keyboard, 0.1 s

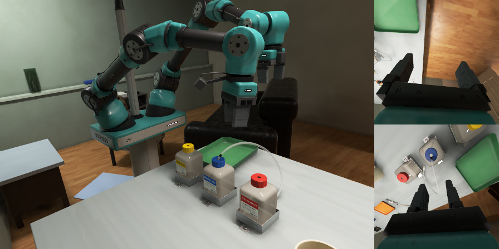R 115 209 597, -10 99 -3, -27 0 96, 40. L 308 158 902, 0 100 0, 77 0 64, 94. Camera 433, -2 34 94, 100 7 0

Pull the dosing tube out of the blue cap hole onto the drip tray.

R> d5 f2 w1 q1
